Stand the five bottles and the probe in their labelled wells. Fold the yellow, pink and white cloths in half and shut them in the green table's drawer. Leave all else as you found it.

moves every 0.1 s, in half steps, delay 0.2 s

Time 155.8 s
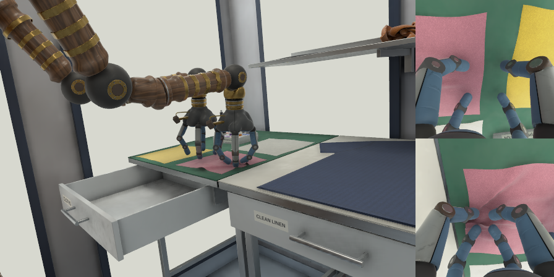C510 R516566508493599508508493599033t500472677i525500676m500524676r475500676e440494436 L484563549493599508400493507090t500555679i555500679m500445679r445500679e393490501

Rt500508497i489500495m500489495r511500495 Lt500503500i503500500m500497500r497500500
R500498497t500509496i488500494m500488494r512500494 L497496503t500505500i505500500m500495500r495500500
R501498496t500511495i486500493m500486493r514500493 Lt500503500i503500500m500497500
Rt500507497i491500496m500491496r509500496 Lt500505500i505500500m500495500r495500500
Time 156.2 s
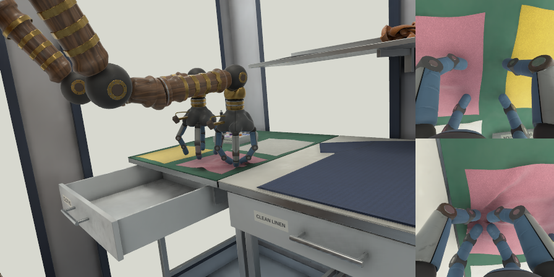C510 R516566508493599508508493599017t500479674i515500672m500515672r484500672e440494436 L484563550493599508400493507100t500560679i559500679m500441679r441500679e393490501

R500498497t500507497i489501495m500489494r511500495 L497498500t500503500i503500500
R501498496t500505498i491501495m500490494r509501495 L496498502t500505500i505500500m500495500r495500500
Rt500488507i514501508m500514508r486501508 L496498502t500503500
R500500494t500492507i512501508m500511508r488501508 L496498502t500504500i505500500m500495500r495500500
